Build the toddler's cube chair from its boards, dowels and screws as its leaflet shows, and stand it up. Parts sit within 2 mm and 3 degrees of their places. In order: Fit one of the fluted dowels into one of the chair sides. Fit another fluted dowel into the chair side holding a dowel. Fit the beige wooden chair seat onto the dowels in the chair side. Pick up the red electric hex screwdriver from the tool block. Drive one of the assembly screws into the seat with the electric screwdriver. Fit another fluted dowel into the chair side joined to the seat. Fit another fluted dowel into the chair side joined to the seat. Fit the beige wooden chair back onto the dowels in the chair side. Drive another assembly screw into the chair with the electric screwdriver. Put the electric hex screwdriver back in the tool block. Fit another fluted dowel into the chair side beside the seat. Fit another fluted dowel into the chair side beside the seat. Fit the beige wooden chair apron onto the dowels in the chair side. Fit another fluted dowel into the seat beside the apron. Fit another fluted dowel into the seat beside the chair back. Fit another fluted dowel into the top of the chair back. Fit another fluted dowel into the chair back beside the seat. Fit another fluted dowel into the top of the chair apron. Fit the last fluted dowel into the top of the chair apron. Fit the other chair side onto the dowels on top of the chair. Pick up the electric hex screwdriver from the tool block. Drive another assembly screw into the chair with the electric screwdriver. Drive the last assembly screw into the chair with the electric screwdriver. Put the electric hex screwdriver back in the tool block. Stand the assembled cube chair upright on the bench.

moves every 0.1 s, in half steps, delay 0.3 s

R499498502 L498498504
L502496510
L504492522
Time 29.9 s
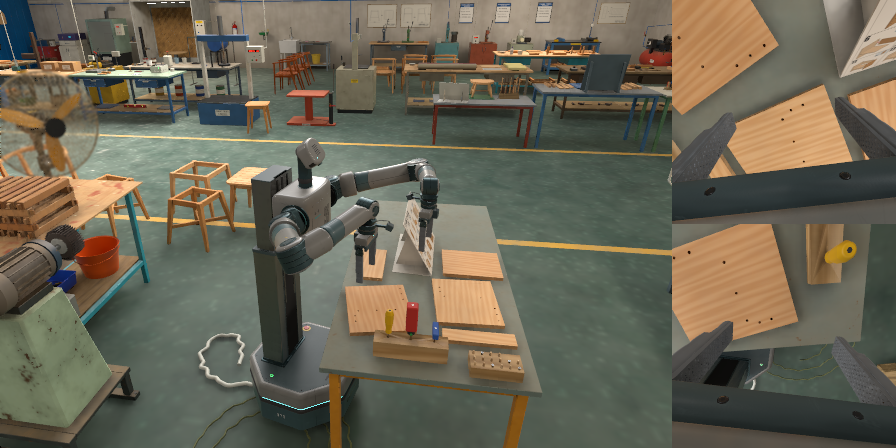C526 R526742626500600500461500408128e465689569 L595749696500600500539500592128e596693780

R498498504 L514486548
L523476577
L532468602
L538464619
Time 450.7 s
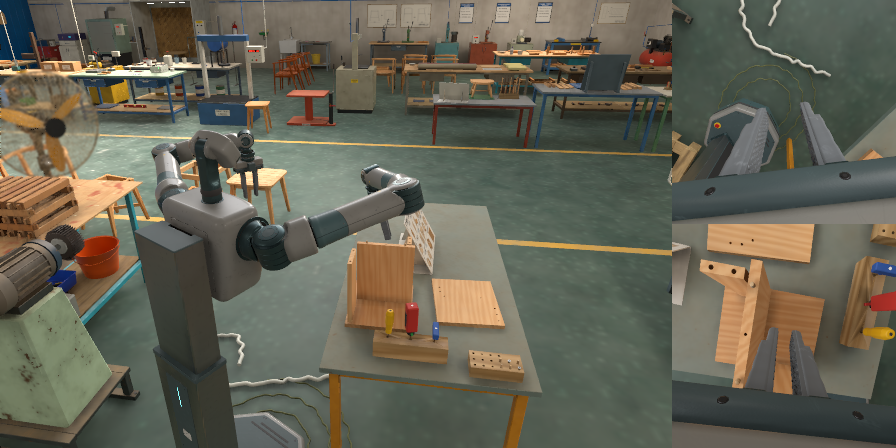C526 R552721656526597497486501401016e552643578 L401710743500600499581500559041e319654719

R594548407
R595552407e515536420
R593552408e510532424
R594552409e507532429
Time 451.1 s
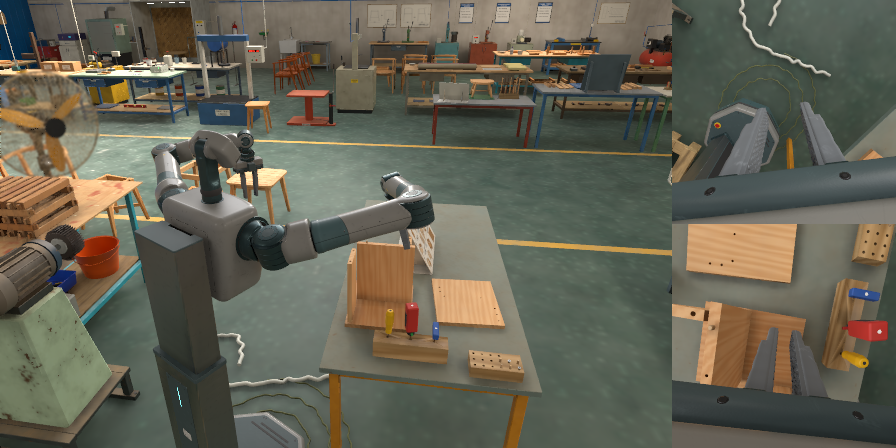C526 R569724641525597497486501401016e557647560 L400710743500600499581500559041e319654719

R592552410e505536433
R592552410e503532438
R593554408
R593552408
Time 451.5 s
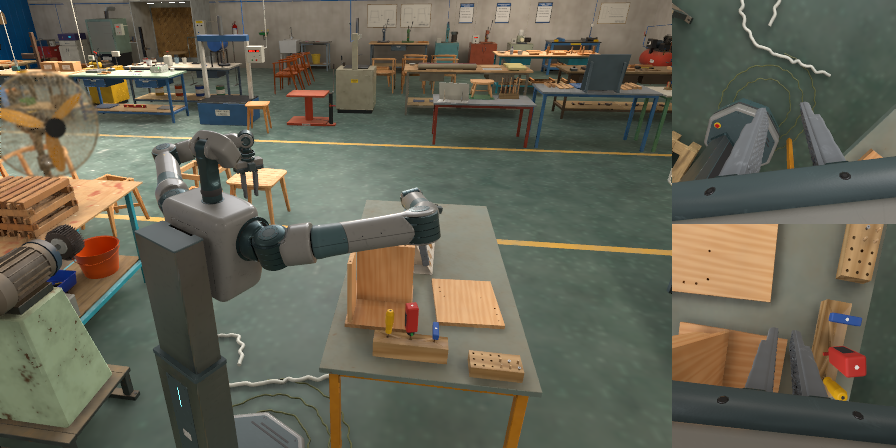C526 R585734625525597497486500401016e559653545 L401710743500600499581500559041e320654719

R592552410
R592554410
R588558413
R584568415
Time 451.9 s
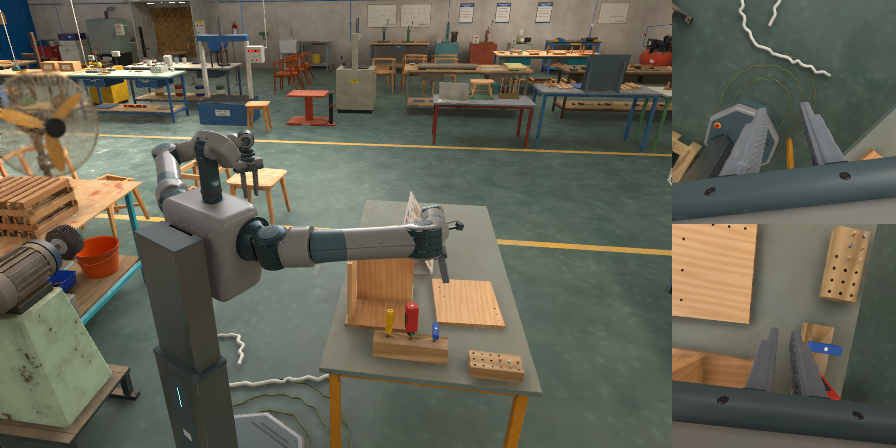C526 R601743610525597497486500401016e559658534 L401710743500600500581500559041e320654719

R580578420
R576588427
R572594431e503536515
R569598432e506540528
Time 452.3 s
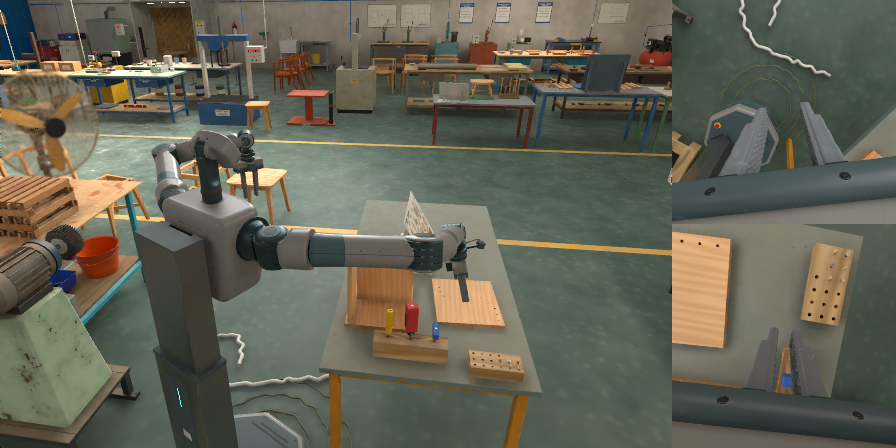C526 R617754595525597497486500401016e558664526 L401710743500600500581500559041e320654719

R568598434e504552531
R568598434e504560540
R566596437e502570548
R563590440e500574556
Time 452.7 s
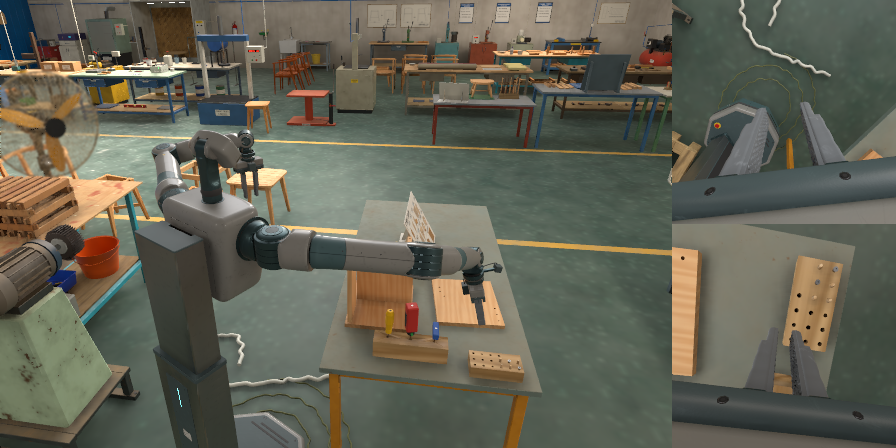C526 R629771583525597497485500401016e559671527 L401710743500600500581500559041e320654719

R551576450499500497500e497576555
R537554463
R521534477
hold
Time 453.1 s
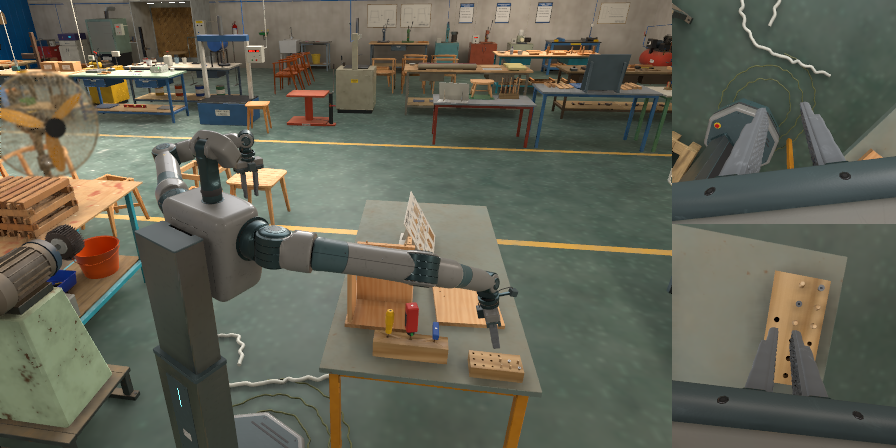C526 R641787572525597497486500401016e559681534 L401710743500600500581500559041e320654719

R501504498
hold
hold
hold
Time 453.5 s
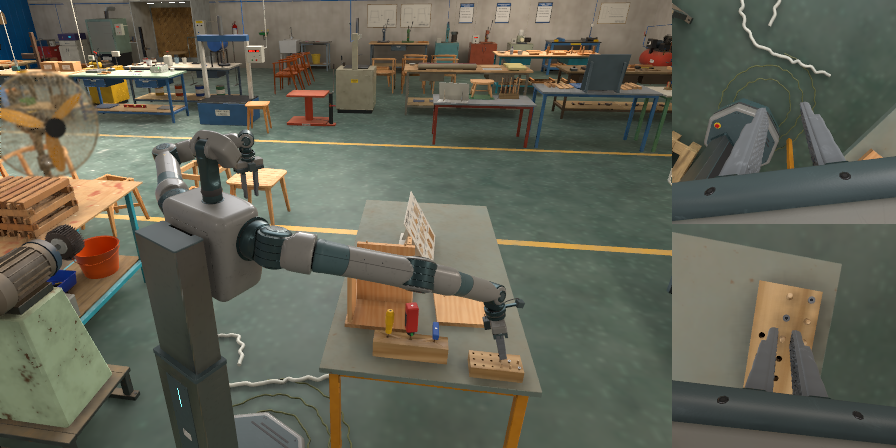C526 R645794568525597496485500401016e558689539 L401710743500600500581500559041e320654719

hold
hold
R496496500
R495494502
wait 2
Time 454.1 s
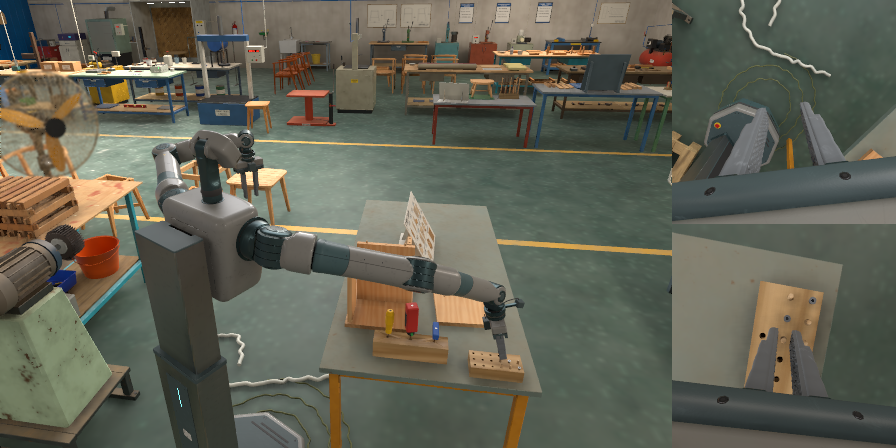C526 R645794568526597496486500401016e558690539 L401710743500600500581500559041e320654719

hold
R496508500500502500500
R494520499
R494528499
R495526497
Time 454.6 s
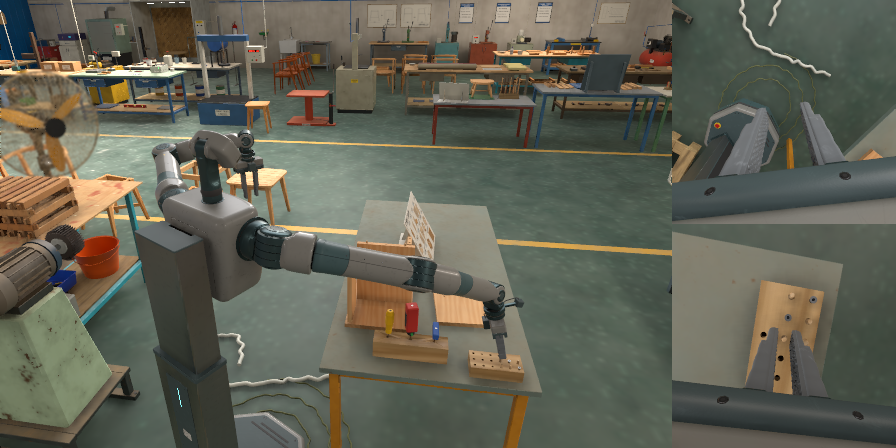C526 R645793569526597496486500401016e558689539 L401710743500600500581500559041e320654719

R496516498
R496508498
hold
hold
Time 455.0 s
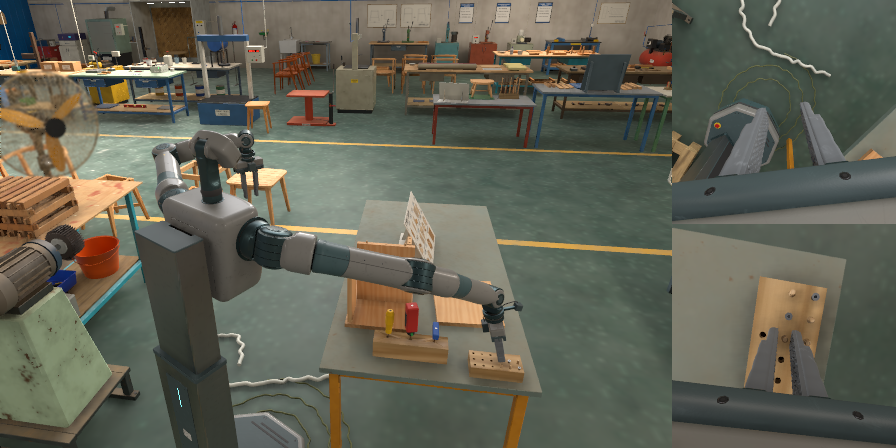C526 R644797569526597496485500401016e557692541 L401710743500600500581500559041e320654719

hold
R496496498500502500484
hold
hold
hold
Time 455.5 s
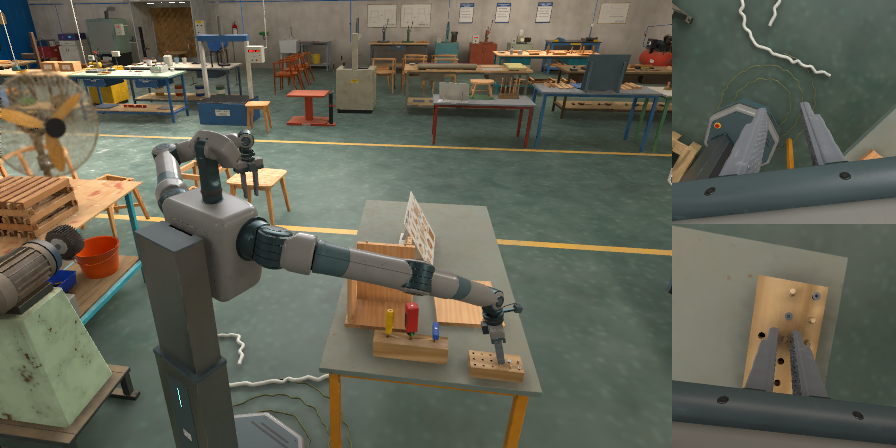C526 R644799569526597496485500401016e557694542 L401710743500600500581500559041e320654719

R497494501
R497484501
R496468500
R489440503
R478418509
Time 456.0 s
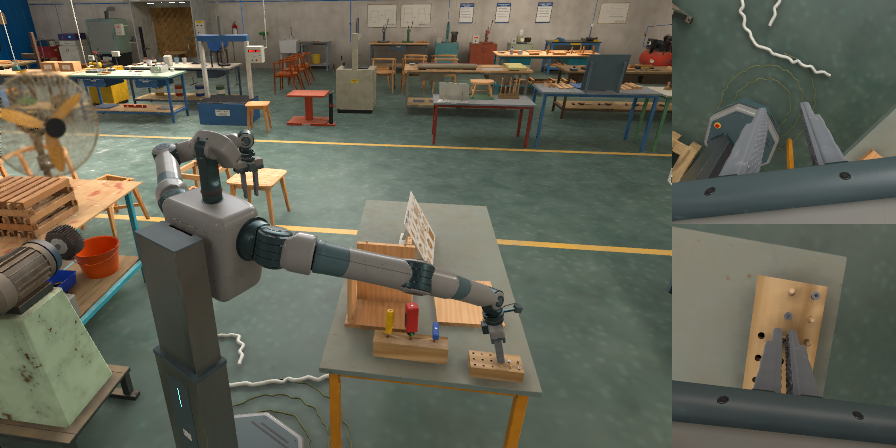C526 R644799569525597496484500401006e557694542 L401710743500600500581500559041e320654719

R455404522
R431404534
R414406543
R409406545
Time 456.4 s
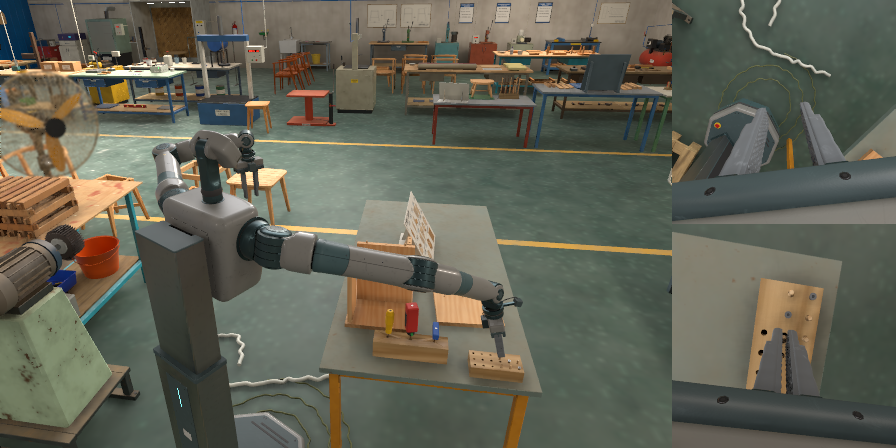C526 R643791569526596496484500401006e558686536 L401710743500600500581500559041e320654719

R408406547
R408406547501500503500
R408408547e493460474
R408406547e494460481
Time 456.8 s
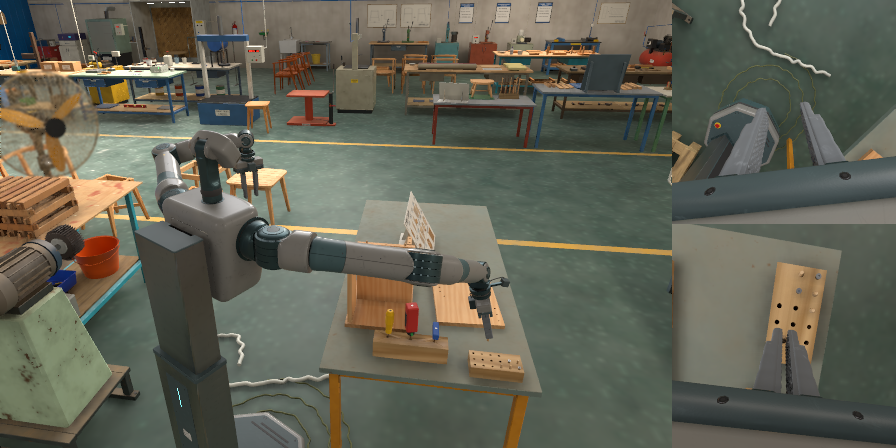C526 R631775576526596496484500401006e558674524 L401710743500600500581500559041e320654719

R408406547
R408406547
R408408547
R408408547
